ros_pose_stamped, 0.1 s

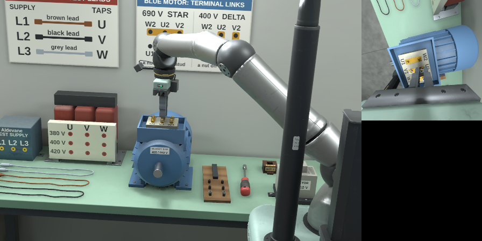R 441 488 245, 0 0 -100, 99 -13 0, 9. Camera -1182 352 800, 94 5 -34, 6 -100 4
pose: {position: {x: 0.4412, y: 0.4882, z: 0.2455}, orientation: {x: -0.752, y: -0.660, z: -0.001, w: 0.001}}
gripper: {position: 0.0091}

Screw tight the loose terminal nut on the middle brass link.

pose: {position: {x: 0.4414, y: 0.4883, z: 0.2456}, orientation: {x: -0.831, y: -0.556, z: -0.001, w: 0.001}}
gripper: {position: 0.0241}
